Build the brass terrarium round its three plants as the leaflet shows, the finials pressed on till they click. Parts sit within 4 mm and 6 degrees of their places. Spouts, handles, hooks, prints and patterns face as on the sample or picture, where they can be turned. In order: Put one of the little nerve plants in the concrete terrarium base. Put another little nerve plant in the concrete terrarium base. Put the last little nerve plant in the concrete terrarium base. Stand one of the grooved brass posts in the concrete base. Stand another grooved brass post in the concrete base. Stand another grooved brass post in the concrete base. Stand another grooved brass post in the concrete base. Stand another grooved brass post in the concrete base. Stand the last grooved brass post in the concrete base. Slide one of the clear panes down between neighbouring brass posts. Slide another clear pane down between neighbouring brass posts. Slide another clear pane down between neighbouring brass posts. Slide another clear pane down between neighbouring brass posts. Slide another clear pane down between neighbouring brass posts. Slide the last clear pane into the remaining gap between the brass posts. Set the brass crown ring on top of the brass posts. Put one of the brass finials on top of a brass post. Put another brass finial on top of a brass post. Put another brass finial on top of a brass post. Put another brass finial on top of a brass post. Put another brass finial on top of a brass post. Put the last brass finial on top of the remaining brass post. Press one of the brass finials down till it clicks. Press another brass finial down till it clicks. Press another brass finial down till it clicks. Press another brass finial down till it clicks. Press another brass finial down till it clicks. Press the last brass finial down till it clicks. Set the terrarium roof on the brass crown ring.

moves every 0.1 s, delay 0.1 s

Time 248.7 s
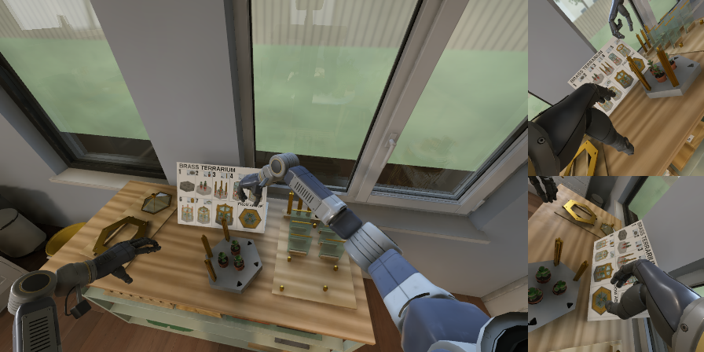C541 R489639371496600498418498558034t515522624i524571625m506572625r490540566l478539559e562606300 L401658318519594528446534423096t515512623i521394624m504394625r487393622l472396602e419634226

R537500513501518499500e518503493
R537501512501519499500e515504493
R537501512500519499500e513504493
R537501512500518500500e511503494
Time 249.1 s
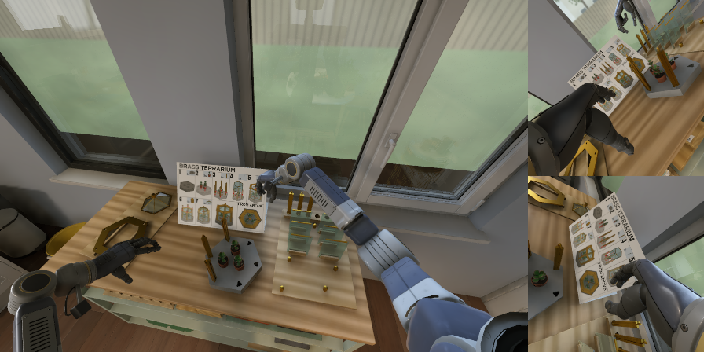C541 R505640377497600500438498579034t515522624i524571625m506572625r490540566l479539559e569608297 L401658318519594528446534423096t515512623i521394624m504394625r487393622l472396602e419634226

R537501512500518500500e510502495
R537502513500518499500
R537502513500518499500
R536503512500518499500
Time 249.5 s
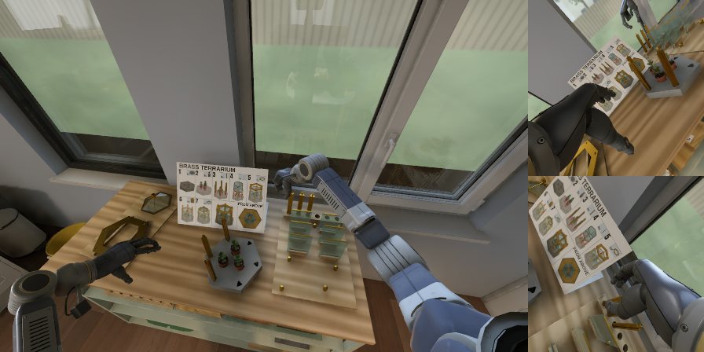C541 R521641383498600500462499592034t515522624i524571625m506572625r490540566l479539559e573609294 L401658318519594528446534423096t515512623i521394624m504394625r487393622l472396602e419634226

R536503512500519499500
R536504513500519499500
R537505513500518499500
R535506512500517499500
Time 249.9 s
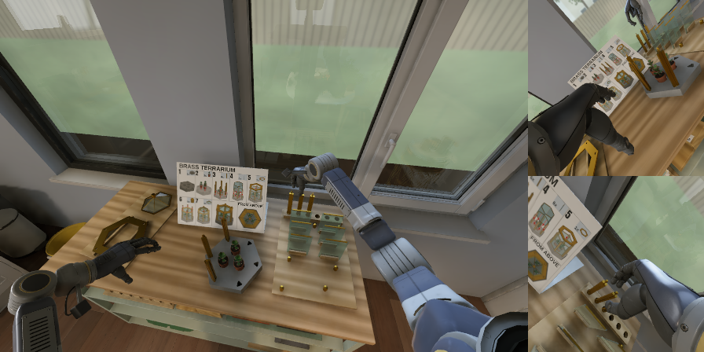C541 R537643389499600500489500599034t515522624i524571625m506572625r490540566l479539559e575609293 L401658318519594528446534423096t515512623i521394624m504394625r487393622l472396602e419634226

R533507511500516499500e503494503
R529508509500515499500
R524509507500512500500
R516511505500508500500
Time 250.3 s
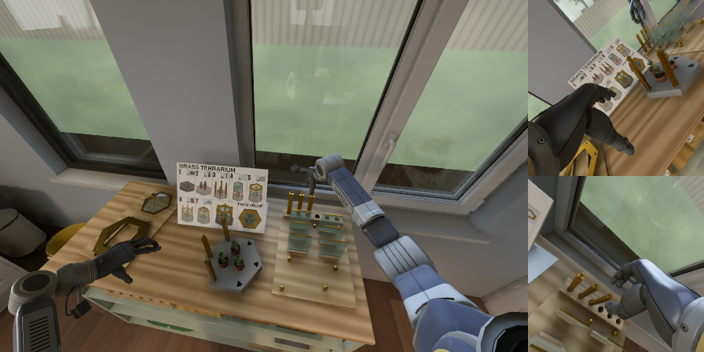C541 R550647393499600500511500599034t515522624i524571625m506572625r490540566l479539559e576608294 L401658318519594528446534423096t515512623i521394624m504394625r487393622l472396602e419634226

R511510503500506499500
R505507501
R502504500
hold
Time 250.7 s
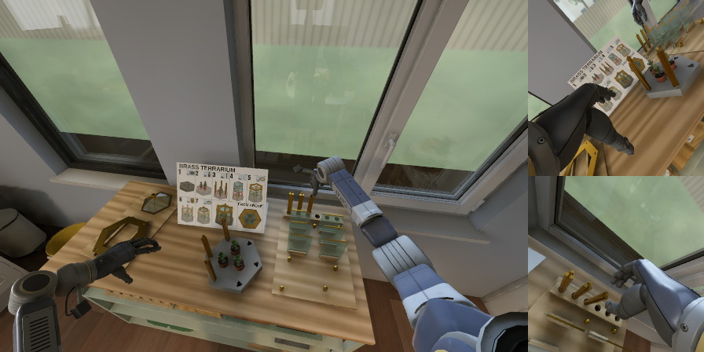C541 R553650394500600500517500599034t515522624i524571625m506572625r490540566l479539559e575608294 L401658318519594528446534423096t515512623i521394624m504394625r487393622l472396602e419634226

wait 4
R500500499
hold
hold
hold
R500506499t500505500i500495500m500495500
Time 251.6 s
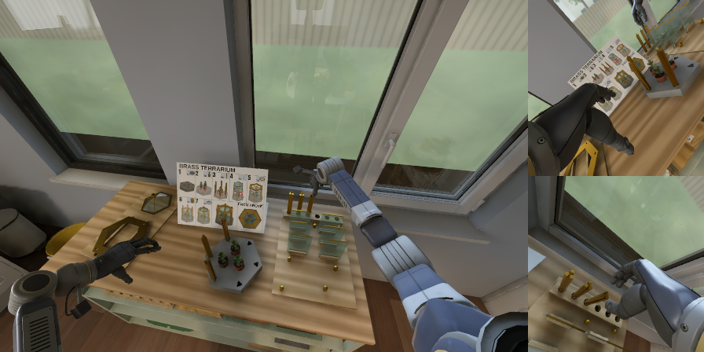C541 R553651394500600500516500599034t515522624i524571625m506572625r490540566l479539559e575608294 L401658318519594528446534423096t515512623i521394624m504394625r487393622l472396602e419634226

R500514499500501501500
R500523499t500505500i500494500m500495500
R500527499t500504500i500494500m500495500
R500524499t500504500i500494500m500495500
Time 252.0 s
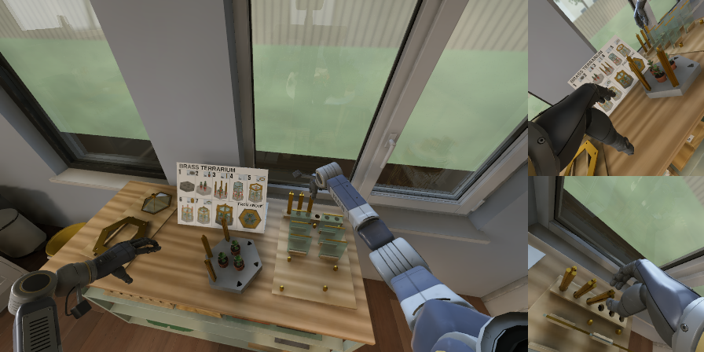C541 R553658395499600499517501598024t515527624i524565626m506566625r490540566l479539559e573609294 L401658318519594528446534423096t515512623i521394624m504394625r487393622l472396602e419634226

R500517499t500504500i500494500m500495500
R500508499t499504500i500494500m500495500
Rt499504500i500494500m500495500
Rt500505500i500494500m500495500
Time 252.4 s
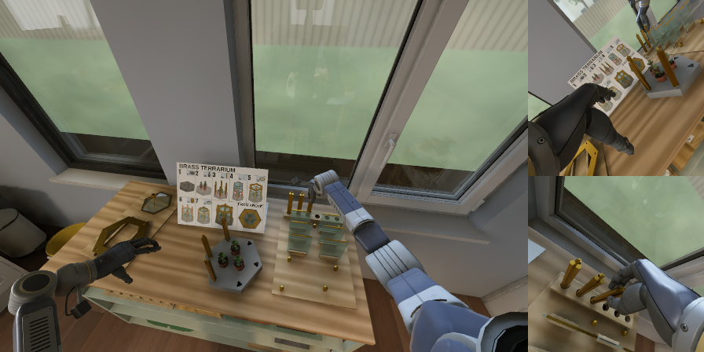C541 R552665395499600500517501599011t515532625i524557626m506559625r490540566l479539559e572611293 L401658318519594528446534423096t515512623i521394624m504394625r487393622l472396602e419634226

Rt501500500i500493500m500495500
Rt501505499i499497499m500498499
R501500499t501514495i498494497m500496497r500500498l500500498
Rt502523492i497492496m499493496r500500497
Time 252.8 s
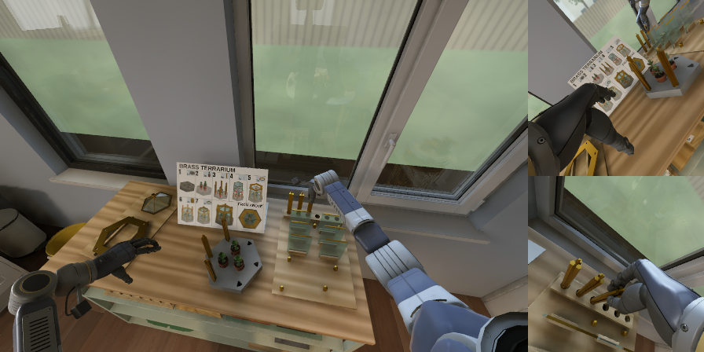C541 R552665395499600500517500599008t515532625i524554626m506557625r490540566l479539559e572611293 L401658318519594528446534423096t515512623i521394624m504394625r487393622l472396602e419634226

Ri497489495m499491495l501500497
Rt503521492m499490495r500500497
Rr500500497l501500498
Rt502518493i498490496m500491496r500500497l500500498
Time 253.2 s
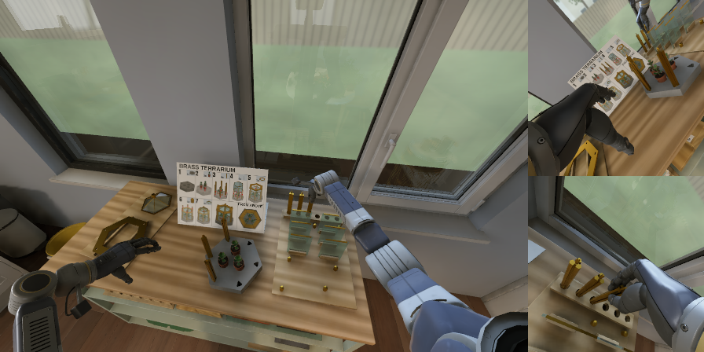C541 R553665395499600500517500599004t515536624i524554626m505557625r490540562l479539556e572611293 L401658318519594528446534423096t515512623i521394624m504394625r487393622l472396602e419634226

R500497499t502515495i498491497m500492497r500500497l500500498
R500495499t502513496i498492497m500493497l500500498
R500491499t502512496m500494497r500501497l500501498
R501486498t502511496i498493497l500501498
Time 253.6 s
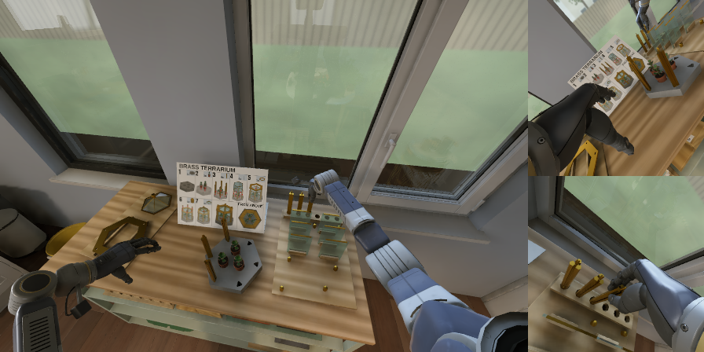C541 R552663394499600500517500599004t515536624i524554626m505556625r491540558l479540553e572611293 L401658318519594528446534423096t515512623i521394624m504394625r487393622l472396602e419634226

R501478498m500495498
R500470499t501510497i498494498r499501499l500501499e507492504
R498463498l500501499e508489506
R496457495500499500500r499501499
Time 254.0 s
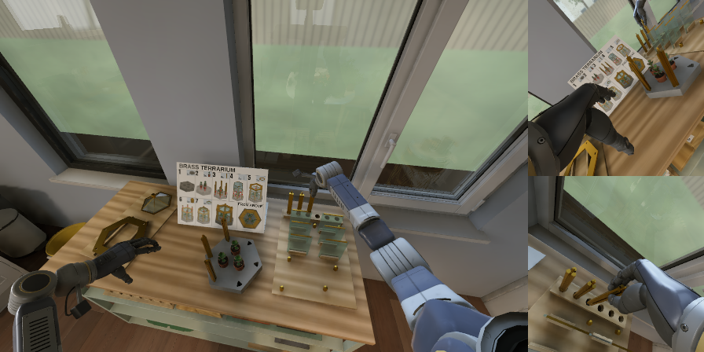C541 R552651394500600500517500599005t515535624i524554626m505557625r490541557l478541551e575608294 L401658318519594528446534423096t515512623i521394624m504394625r487393622l472396602e419634226

R493453491500498500500t501510497r500502499
R488452487499497500500
R480455480498496500500
R473462473498495500500m501496498e502493504
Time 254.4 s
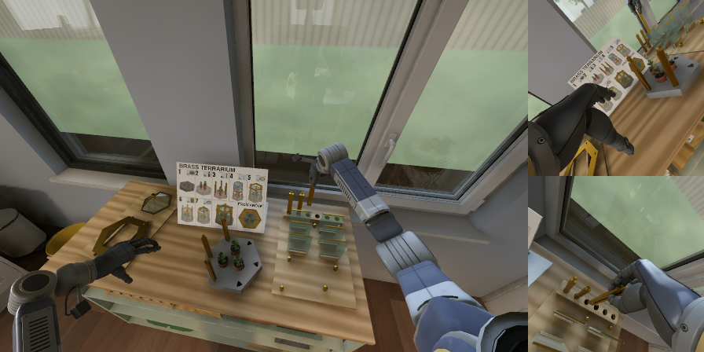C541 R548634390500600500514501599005t515535624i524554626m505557625r490543556l478541551e577605295 L401658318519594528446534423096t515512623i521394624m504394625r487393622l472396602e419634226

R467473467498494501500e500498501
R463483464497493501500t501509497e496503500
R461493462497492500500m500495498e493507499
R461500461497492500500e491509497
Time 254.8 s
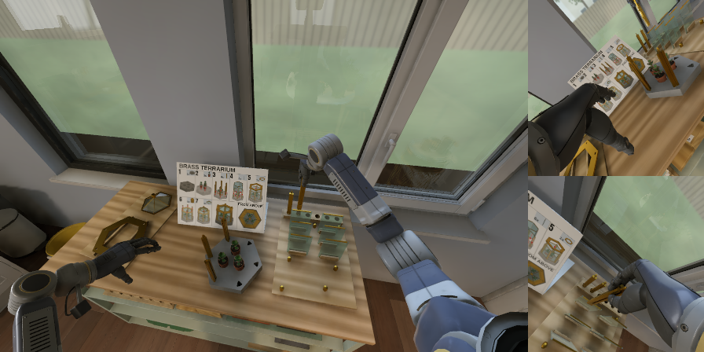C541 R531623374500600496503504600005t515535624i524554626m506557625r490543556l478541551e576606295 L401657318519594528446534423096t515512623i521394624m504394625r487393622l472396602e419634226

R460505461497493500500e490510496
R461510462497493500500
R462513462497492500500
R462514463497492500500
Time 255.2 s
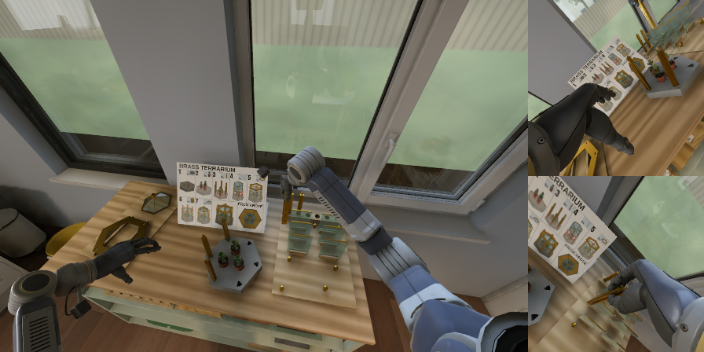C541 R514627358500600492492508599005t515535624i524554626m506557625r490543556l478541551e571611293 L401658318519594528446534423096t515512623i521394624m504394625r487393622l472396602e419634226

R462515463498493500500
R463516463498493500500
R463518463497493500500e486508496
R464518464497493500500e486507497
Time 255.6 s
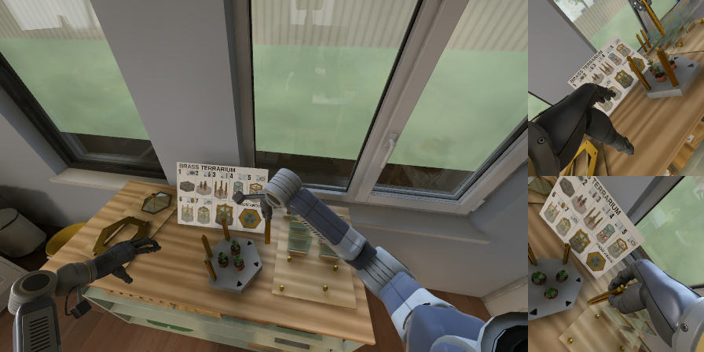C541 R497635342502599489481511598005t515535624i524554626m506557625r490543556l478541551e565616291 L401658319519594528446534423096t515512623i521394624m504394625r487393622l472396602e419634226

R464519464498493500500e484507497
R465520465498493500500
R468521467498493500500
R471522470498494500500
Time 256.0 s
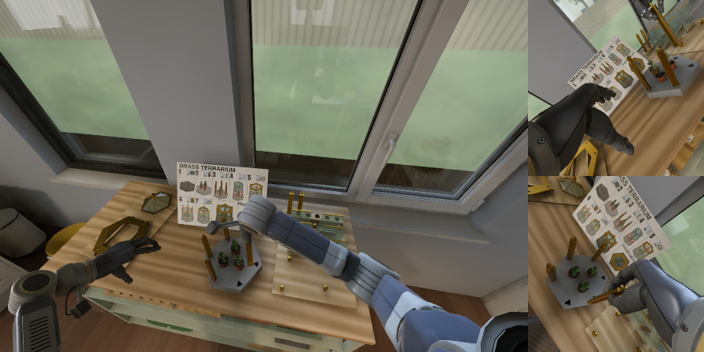C541 R482643327504599486471514595005t515535624i524554626m506557625r490543556l478541551e558619289 L401658319519594528446534423096t515512623i521394624m504394625r487393622l472396602e419634226

R477523477499496500500
R484522483499497500500
R492519491
R498515496
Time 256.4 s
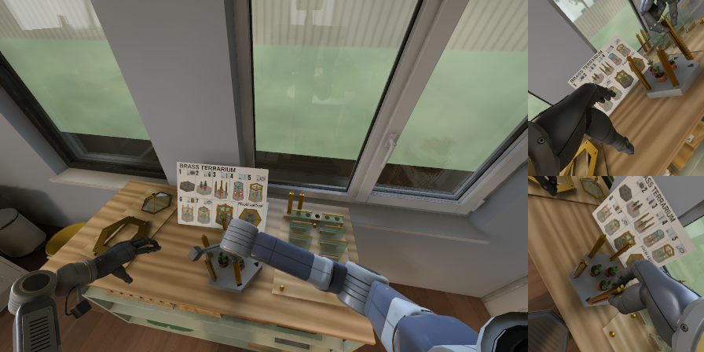C541 R474652320505599485466516593005t515535624i524554626m506557625r490543556l478541551e554622286 L401658319519594528446534423096t515512623i521394624m504394625r487393622l472396602e419634226

R502510499
R502504499
hold
R501499499
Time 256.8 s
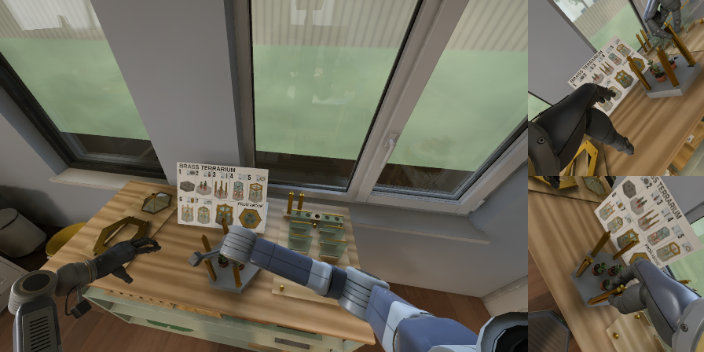C541 R474656319505599485467516593005t515535624i524554626m506557625r490543556l478541551e554624284 L401658319519594528446534423096t515512623i521394624m504394625r487393622l472396602e419634226

hold
hold
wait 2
R502499500
hold
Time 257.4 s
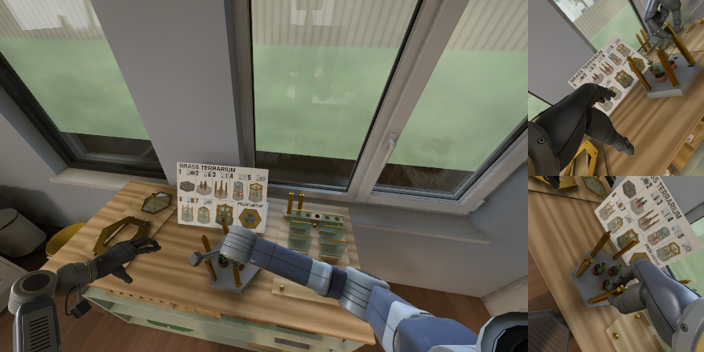C541 R474656320505599485467516593005t515535624i524554626m506557625r490543556l478541551e554624284 L401658319519594528446534423096t515512623i521394624m504394625r487393622l472396602e419634226

hold
hold
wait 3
R501500498501500500500
R501501498503500499500
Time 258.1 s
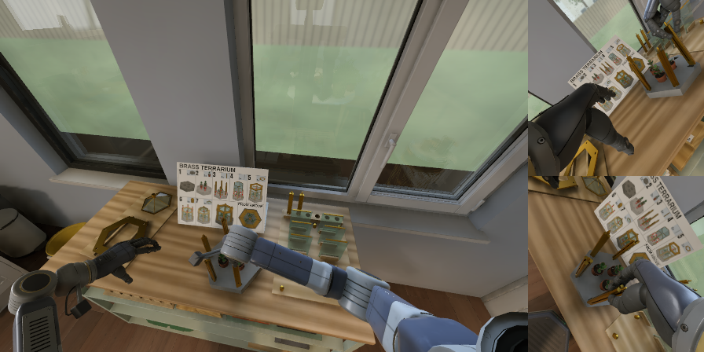C541 R474656320505599485467515593005t515535624i524554626m506557625r490543556l478541551e555624284 L401658319519594528446534423096t515512623i521394624m504394625r487393622l472396602e419634226

R501503498503500499500t502509497m500494497e501499501
R501504498502500499500
R501503500
R500501502
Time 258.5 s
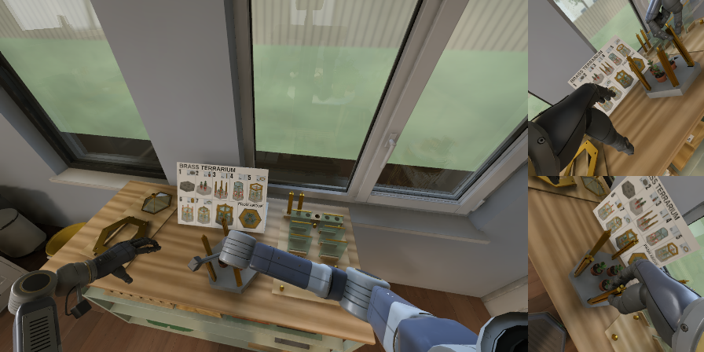C541 R474658320506599489467513593006t515535624i524554626m506557625r490543556l478541551e555624284 L401658319519594528446534423096t515512623i521394624m504394625r487393622l472396602e419634226

R500500502501500501500
R501500499502500501500
R503500495503500501500
R503499493504500502500
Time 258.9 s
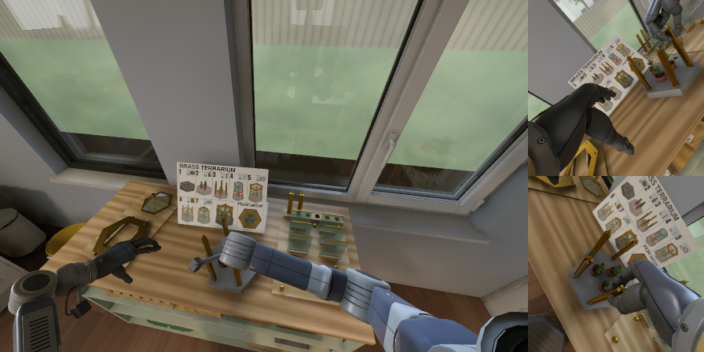C541 R474658320505599491467510594006t515535624i524554626m506557625r490543556l478541551e555624283 L401658319519594528446534423096t515512623i521394624m504394625r487393622l472396602e419634226

R503499493505500502500
R503500493505500501500
R504501494504500501500
R504501494504500502500
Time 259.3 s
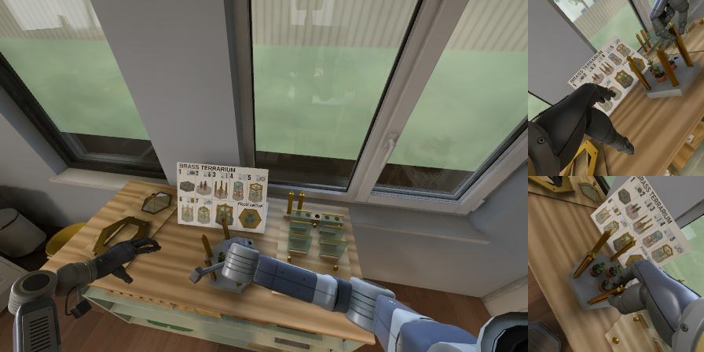C541 R475659317503600498466503594006t515535624i524554626m506557625r490543556l478541551e558627279 L401658319519594528446534423096t515512623i521394624m504394625r487393622l472396602e419634226

R503501494504500502500
R503501494503500501500
R503502495503500501500
R502504497
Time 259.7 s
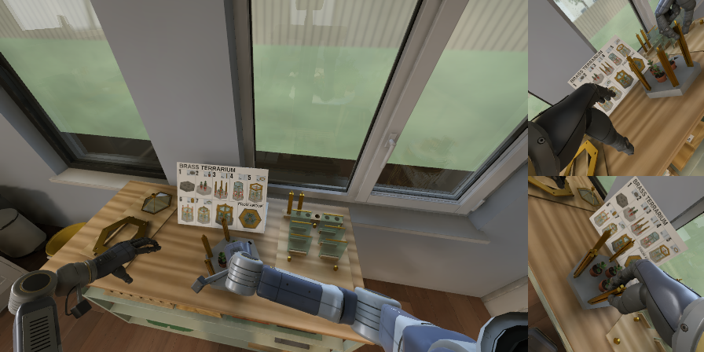C541 R476660316501600503467497594006t515535624i524554626m506557625r490543556l478541551e560629274 L401658319519594528446534423096t515512623i521394624m504394625r487393622l472396602e419634226

R501505498
R501505499
R501505499
R501504499
